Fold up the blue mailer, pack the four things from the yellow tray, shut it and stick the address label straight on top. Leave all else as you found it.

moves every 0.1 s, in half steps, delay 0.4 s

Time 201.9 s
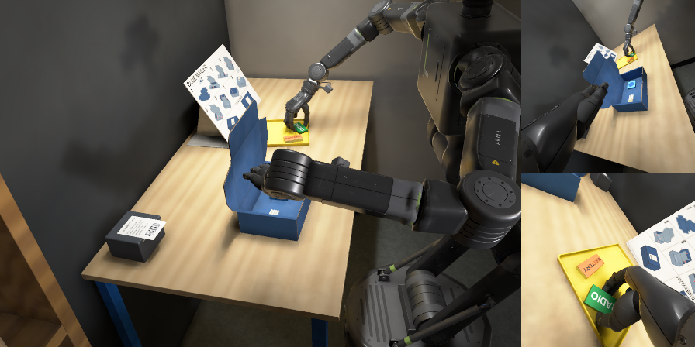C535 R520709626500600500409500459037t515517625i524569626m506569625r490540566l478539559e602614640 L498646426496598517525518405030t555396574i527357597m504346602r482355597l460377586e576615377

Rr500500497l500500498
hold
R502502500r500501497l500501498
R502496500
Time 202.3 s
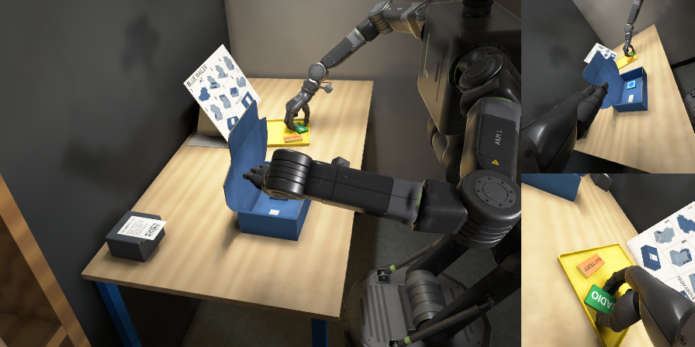C535 R520710626500600500409500459035t515518624i524569625m507569625r490540562l479540555e602614640 L498646426496598517525518405030t555396574i527357597m504346602r482355597l460377586e576615377

R502484500
R502464500r499501499l500501499
R502446500
R500436500
R499438492r500501499l500500499
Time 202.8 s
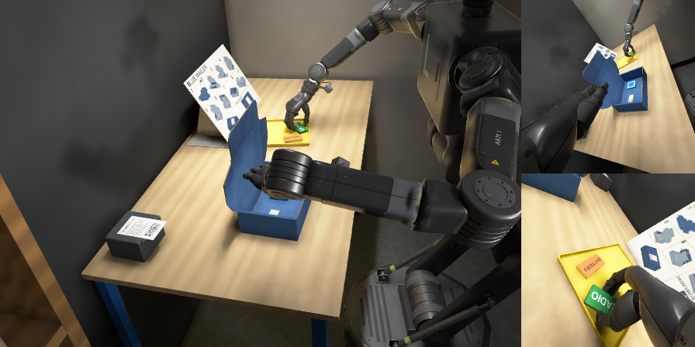C535 R520709626500600500409500459035t515518624i523569626m507569625r490541558l479541552e602614640 L498646426496598517525518405030t555396574i527357597m504346602r482355597l460377586e576615377

R496454456500492500500
R492468416500484500500e484490498
R487472397500478500500e473494496
R487468397500478500500e469496494
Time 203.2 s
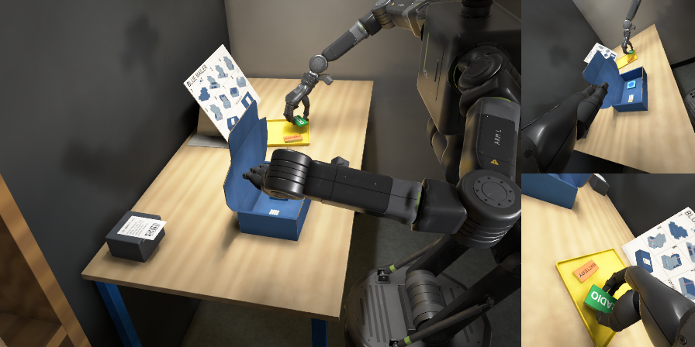C535 R520700626500600500409500459035t515518624i523569626m507569625r490542557l478542552e605609642 L498646426496598517525518405030t555396574i527357597m504346602r482355597l460377586e576615377

R489464396500480498500e467500493
R490460398498480500500e467496493
R490460398498480500500
R490462400500480500500
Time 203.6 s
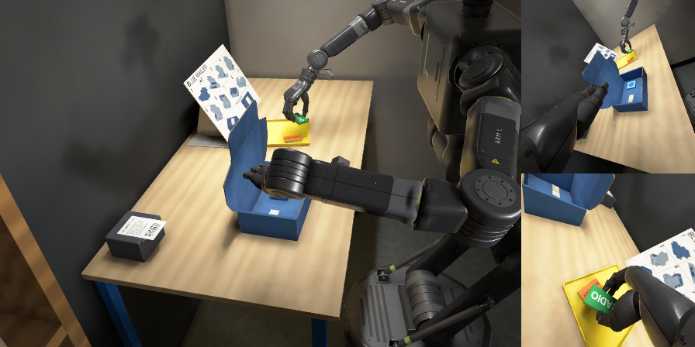C535 R518692612500600500413500451035t515518624i523569626m507569625r490542556l478542551e604606642 L498646426496598517525518405030t555396574i527357597m504346602r482355597l460377586e576615377

R490464398500478500500
R487468397500478500500
R489476396498480500500e433498471
R489482394498480500500
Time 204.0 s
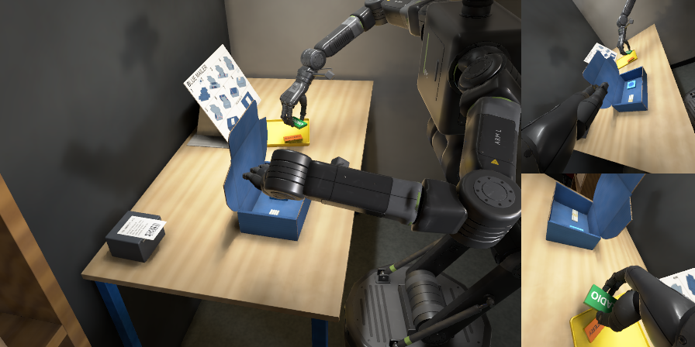C535 R516684590500600500421500438035t515518624i523569626m507569625r490542556l478542551e597606640 L498646426496598517525518405030t555396574i527357597m504346602r482355597l460377586e576615377

R489490394500478500500
R489496394500478500500
R491502394500478500500
R491506392498480500500e427508440
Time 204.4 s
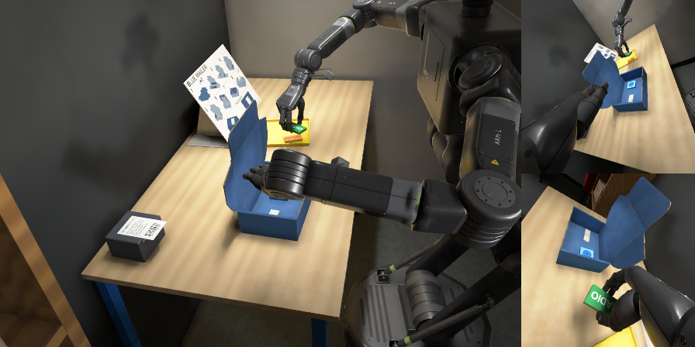C535 R513678569500600500432500427035t515518624i523569626m507569625r490542556l478542551e584606636 L498646426496598517525518405030t555396574i527357597m504346602r482355597l460377586e576615377

R489508394498480500500e430512433
R489510396500480502500e433514427
R492516398500480502500
R492518398498480500500
